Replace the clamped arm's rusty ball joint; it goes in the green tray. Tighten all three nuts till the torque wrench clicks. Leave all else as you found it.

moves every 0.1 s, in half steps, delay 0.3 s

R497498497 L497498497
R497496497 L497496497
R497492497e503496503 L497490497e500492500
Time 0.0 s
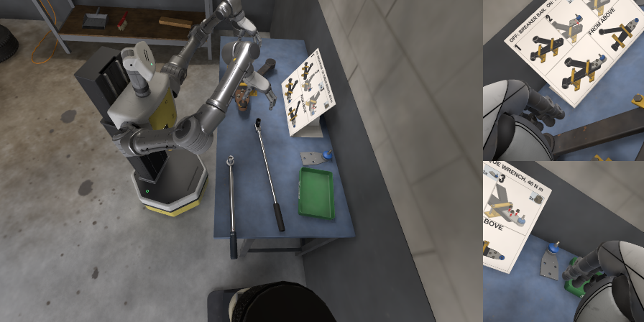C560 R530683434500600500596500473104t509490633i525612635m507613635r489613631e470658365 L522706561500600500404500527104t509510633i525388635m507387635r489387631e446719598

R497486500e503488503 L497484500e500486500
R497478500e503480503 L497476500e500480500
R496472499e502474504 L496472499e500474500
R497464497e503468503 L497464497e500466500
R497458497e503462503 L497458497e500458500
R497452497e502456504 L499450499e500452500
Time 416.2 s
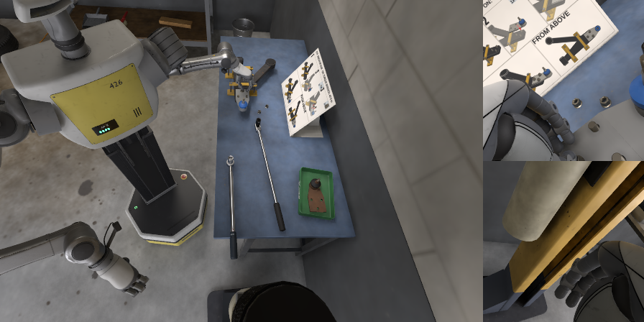C560 R428723266500600500576500435043t514521634i525581635m507580636r489581631e327646255 L518733506501600500401501488009t518455629i525430635m506429636r489456572e413698471

L486518492499380501500e595566411
L487518490499380501500t492548505e619562409
L491518489499380501500e637550412
L493520487497378503500e649534421
L497520486497378503500e656518427
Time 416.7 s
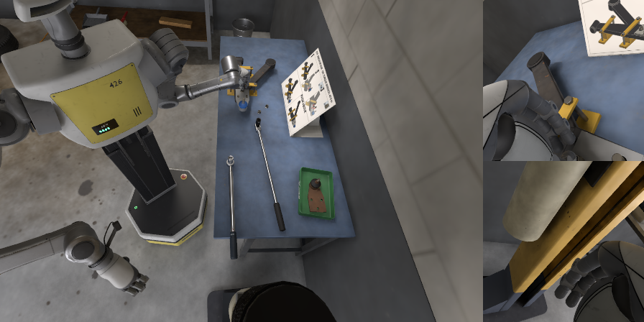C560 R427722267500600500576500435043t514521634i525581635m507580636r489581631e327646255 L517733507501600500461501408009t518455629i525430635m506429636r489456572e432713452

L500520486499382504500e670502416
L502522483500418503500e629494427
L507522481499464504500e561496456
L508522486500492503500
hold
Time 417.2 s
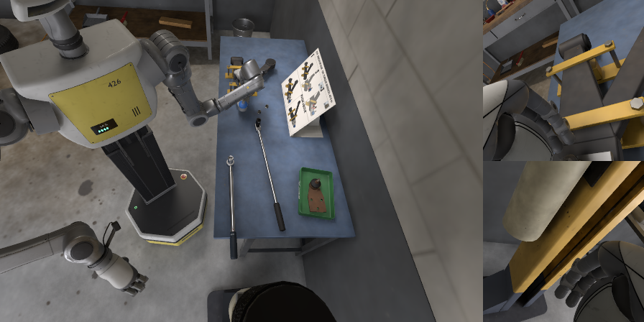C560 R427722267500600500576500435043t514521634i525581635m507580636r489581631e327646255 L515733508501600500559499419013t517459632i525430635m506429636r489456572e470716435

Lt494534504m500502499
Lt497514504i500503501m500505500
L511522486497502503500t498509503i500504500e506500479
L508520488t498510504i500505500m500505500e511500474
L505518494499504501500t498511505i500506500m500505500e509500476
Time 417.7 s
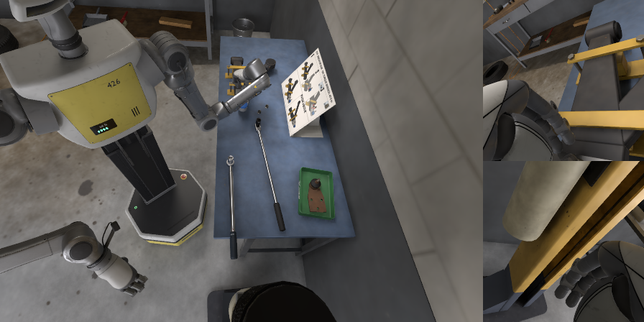C560 R427722266500600500576500435043t514521634i525581635m507580636r489581631e327646255 L515733507501600501565500424011t518457631i525430635m506430635r489456572e472716433

L503516497499510501500t497513506e502502474
L501516501499520501500t497515505i500501499m500501499e488506478
L500516500499552501500t498505502i499506497m500505497r500500498e444514489
L500516500500588500500t499497498i498510496m500509495r500500497e394520502
L500516500500612500500t498498500i499509497m500508497r500500497e365514515
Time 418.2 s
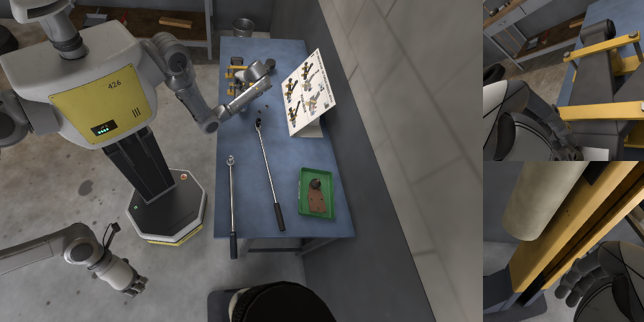C560 R427723266500600500576500435043t514521634i525581635m507580636r489581631e327646255 L516733505501600500560500420000t519448629i526435636m506437636r489456572e474716429

L500514500500618500500t498498500r500500497e355504534
L501512501501616501500t498498500i499508497r500500497e334482580
L501512501501614501500t498500501i498508498r500500497e313448634
L500512500499614501500t498502501i498506498m500505498r500500497e310406675
L497514500496614502500t498503502m500504499r500499497e341382672
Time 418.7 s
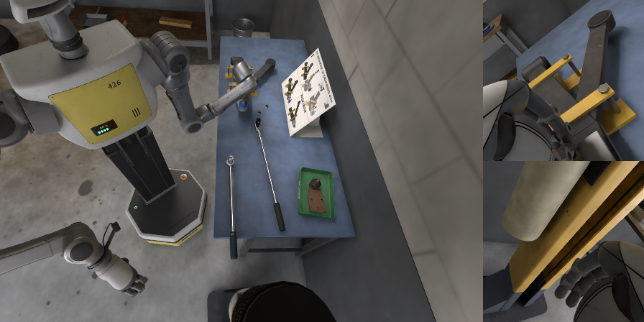C560 R427723266500600500576500435043t514521634i525581635m507580636r489581631e327646255 L516734506501600501482501402000t520447628i526437635m507440634r489456568e442718438

L496516499496614502500t498504502i499504499m500503499r500499497e386374651
L496514499496616502500t498506503m500503499r500499497e429376631
L496514499497616503500t498507503e466370630
L496516499499618501500t497508503r500499498e502378620
L494516500499616501500t497508504i500504499m500503499e536428584
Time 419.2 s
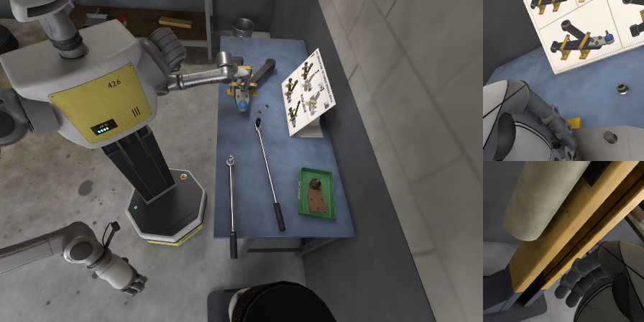C560 R427722266500600500576500435043t514521634i525581635m507580636r489581631e327646255 L517734506500600501407501463000t520447628i525437635m507440635r489455563e408690478

L494516500499616501500t497508504m500502499r500498499e568486545
L494514500499618501500t497508504e586496540
L494514500499620501500t497509504e599478549
L494516500500620503500t497509504i499503499e605466552
L493516502500618503500t497509504e610466543
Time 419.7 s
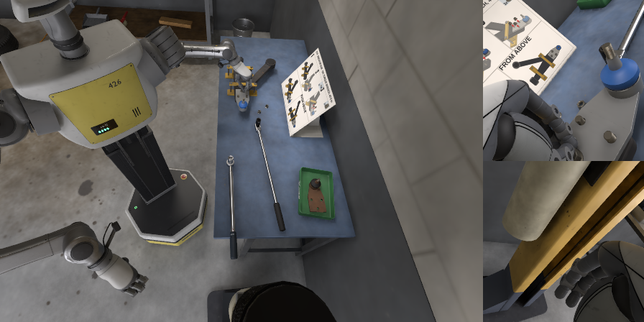C560 R427723266500600500576500435043t514521634i525581635m507580636r489581631e327646255 L517734506501600501420500560000t520447628i526437635m507439635r489453560e419674499

L493514502500618503500t497509504r500501500
L494514503500618503500t497509504
L495514506500590503500t497509504e577468517
L496514507501546501500e540480510
hold
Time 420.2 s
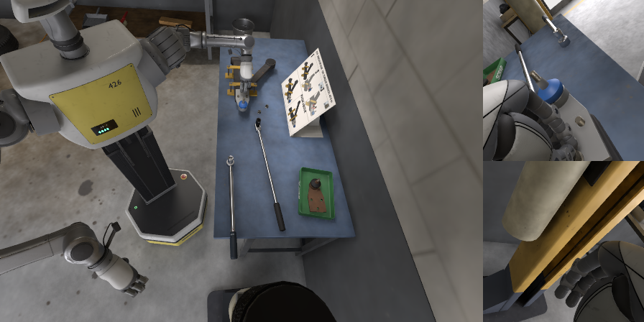C560 R427723266500600500576500435043t514521634i525581635m507580636r489581631e327646255 L517734505501600500512500599000t519448629i525438635m507440634r489453560e446664509

hold
Lr500500501
L496514507500498503500t497510504i500501499m499500500r500500502
L496514507501496501500t497515505i500497500m500495500r500502505
L496514507501488501500t496520505i500493500m500491501r500500507
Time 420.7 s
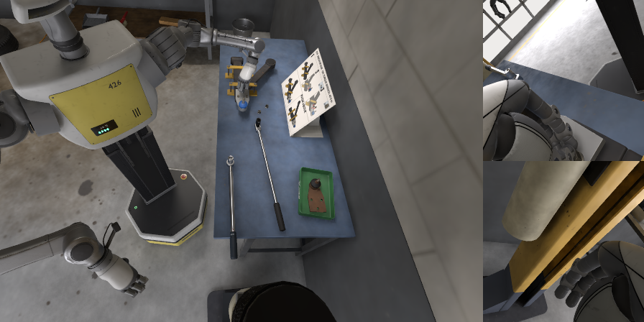C560 R427723266500600500576500435043t514521634i525581635m507580636r489581631e327646255 L517734505501600500542500591000t519448629i525438635m507440634r489454560e451661511

L496514507501474501500t496521506i500492501m500490501r500501506
L495514509500438500500t495525506r500501506
L496514510500404500500t495528507i500498500r500502504
L495514511500386500500t494532507e397564455
L492516512500380500500t494534507e389572440
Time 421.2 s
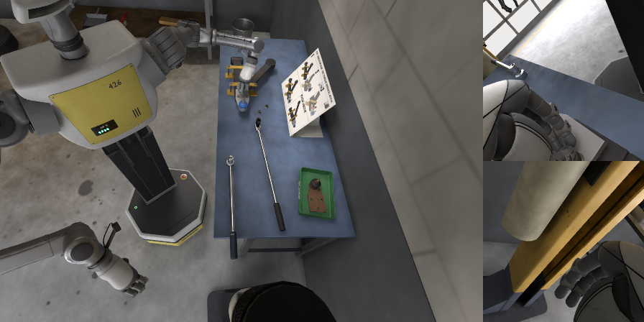C560 R427723266500600500576500435043t514521634i525581635m507580636r489581631e327646255 L517734505500600500530500596003t519450629i525431636m507431635r489455568e446663510

L492516512500378500500t493537507e390564433
L489518512499380501500t493540506e397556428
L486518512499380501500t493542505e408566414
L482518510499380501500t493543505e425580396
L482518508500380500500t492545505e447588384
